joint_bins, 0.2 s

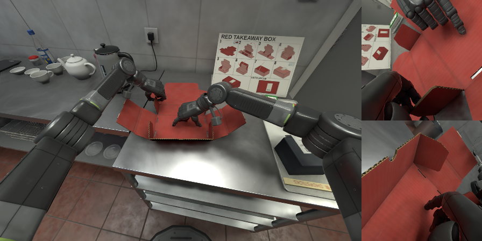R joints 89 29 -86 82 100 -52 -46, 562 -22 811, 18 2 -98, 0 100 3, 75, tips 15 -15 121, 15 105 123, 6 44 74, -10 40 66, -21 39 60. L joints 84 15 -53 39 87 -73 -83, 704 120 837, 31 -1 -95, 1 100 0, 4, tips 17 -29 107, 19 -51 108, 6 -43 74, -10 -40 67, -21 -39 60. Torso joints 192. Base. Head 0 38. Camera 151 0 1276, 69 1 -73, 1 -100 0

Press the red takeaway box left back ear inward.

128 128 128 128 128 128 128 205 128 128 128 128 128 128 128 128 128 128 128 128 128 128 128 126 133 128 141 127 127 136 0 128 125 128 128 128 128 128 128 128 128 128 128 128 128 128 128 128 128 128 128 128
